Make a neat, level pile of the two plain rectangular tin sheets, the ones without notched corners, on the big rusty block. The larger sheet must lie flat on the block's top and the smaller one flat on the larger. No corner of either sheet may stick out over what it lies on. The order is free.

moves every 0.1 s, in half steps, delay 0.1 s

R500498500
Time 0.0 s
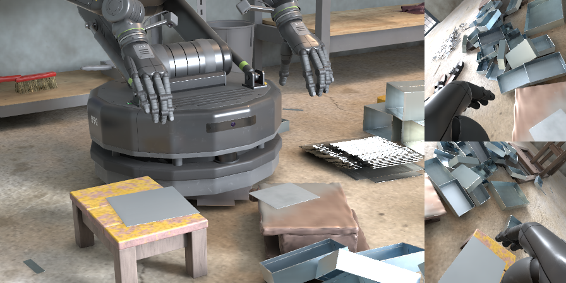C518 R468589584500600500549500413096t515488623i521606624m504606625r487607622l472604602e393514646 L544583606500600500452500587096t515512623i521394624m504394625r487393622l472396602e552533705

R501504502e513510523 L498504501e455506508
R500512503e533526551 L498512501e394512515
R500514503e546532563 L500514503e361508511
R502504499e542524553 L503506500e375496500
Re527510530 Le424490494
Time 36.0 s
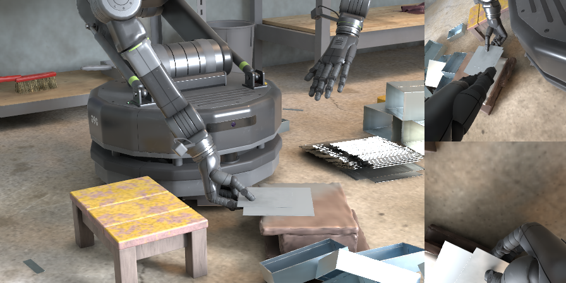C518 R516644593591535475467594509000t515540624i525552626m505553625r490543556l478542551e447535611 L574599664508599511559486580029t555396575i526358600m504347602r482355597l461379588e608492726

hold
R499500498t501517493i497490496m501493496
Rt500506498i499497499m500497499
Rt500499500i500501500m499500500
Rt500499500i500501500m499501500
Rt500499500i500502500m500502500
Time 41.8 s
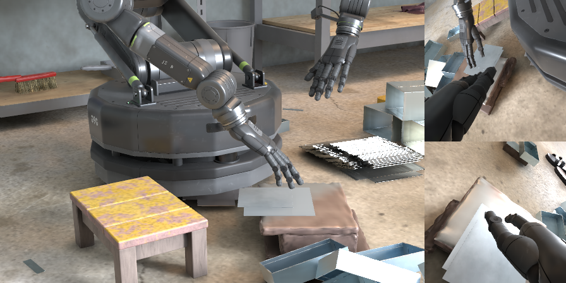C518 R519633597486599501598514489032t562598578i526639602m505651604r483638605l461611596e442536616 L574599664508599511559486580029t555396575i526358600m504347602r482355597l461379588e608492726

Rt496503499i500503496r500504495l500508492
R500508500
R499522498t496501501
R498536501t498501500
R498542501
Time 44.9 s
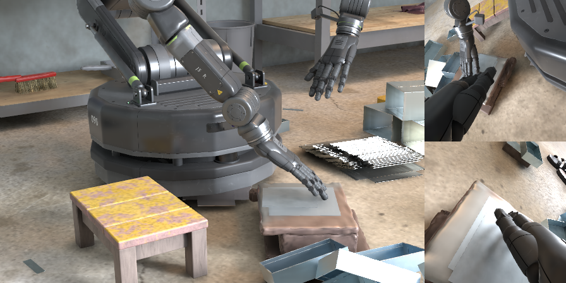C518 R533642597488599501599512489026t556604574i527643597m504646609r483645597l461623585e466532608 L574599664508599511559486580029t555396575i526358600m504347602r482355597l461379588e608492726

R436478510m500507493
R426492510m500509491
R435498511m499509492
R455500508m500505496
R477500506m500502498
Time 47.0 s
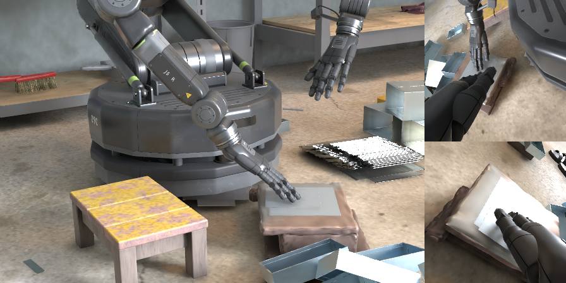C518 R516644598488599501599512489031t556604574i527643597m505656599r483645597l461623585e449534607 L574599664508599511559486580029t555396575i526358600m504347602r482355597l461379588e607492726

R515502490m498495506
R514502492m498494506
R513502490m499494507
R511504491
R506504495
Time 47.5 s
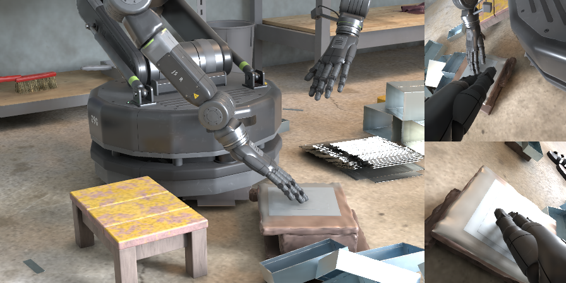C518 R521644596489599501599511489030t556604574i527643597m505654601r483645597l461623585e454533605 L574599664508599511559486580029t555396575i526358600m504347602r482355597l461379588e607492726

Rm498494506
Rm498494507
R497504500
hold
Rm498494506
R496502501m498495505
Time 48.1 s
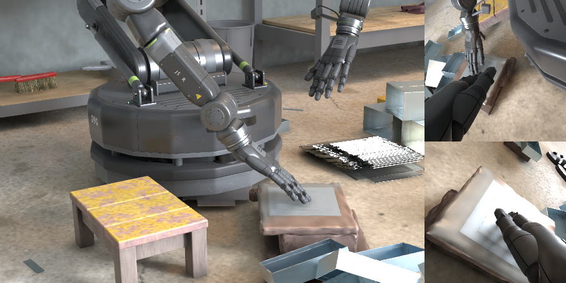C518 R522644595489599501599511489030t556604574i527643597m504654601r483645597l461623585e457532604 L574599664508599511559486580029t555396575i526358600m504347602r482355597l461379588e607492726

R498498501m498494506
R500492503m499494506
R501474502m499494506
R500458500
R500454497m501500500
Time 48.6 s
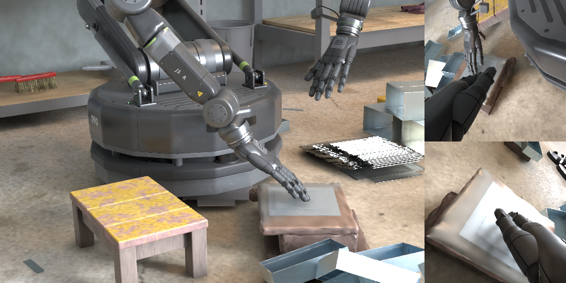C518 R522642595487599501599513489028t556604574i527643597m503649606r483645597l461623585e454533605 L574599664508599511559486580029t555396575i526358600m504347602r482355597l461379588e608492726

R499462498m501504496
R500476500m501505495
R501490502
hold
Rm500501499
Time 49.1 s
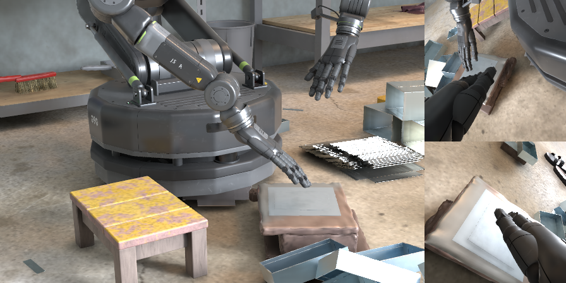C518 R522634595486599501598514488029t556604574i527643597m504653603r483645597l461623585e446533604 L574599664508599511559486580029t555396575i526358600m504347602r482355597l461379588e608492726

R497496500
R490486497
R479470496
R461444490
R445420485e407474470
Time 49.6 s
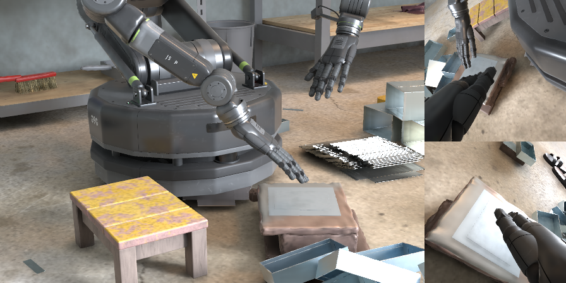C518 R519630594486599501598514489030t556604574i527643597m504653602r483645597l461623585e442532603 L574599664508599511559486580029t555396575i526358600m504347602r482355597l461379588e608492726

R435408483
R439412485
R454436488
R471460492
R486482498
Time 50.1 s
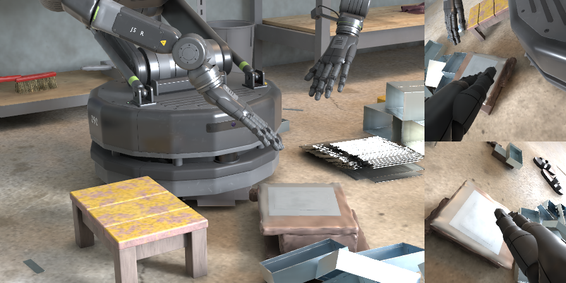C518 R506611590487599501598513488030t556604574i527643597m504653602r483645597l461623585e420524597 L574599664508599511559486580029t555396575i526358600m504347602r482355597l461379588e608492726

hold
R500498500
hold
hold
hold
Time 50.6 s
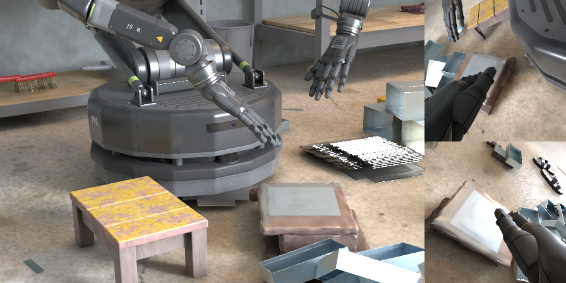C518 R505609590486599501598514489030t556604574i527643597m504653602r483645597l461623585e418523596 L574599664508599511559486580029t555396575i526358600m504347602r482355597l461379588e608492726

hold
hold
hold
hold
hold
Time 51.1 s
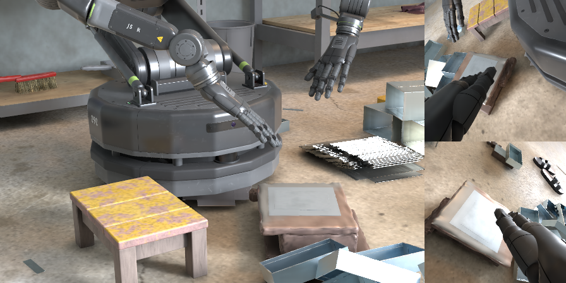C518 R505609590486599502598514489030t556604574i527643597m504653602r483645597l461623585e418523596 L574599664508599511559486580029t555396575i526358600m504347602r482355597l461379588e608492726

done
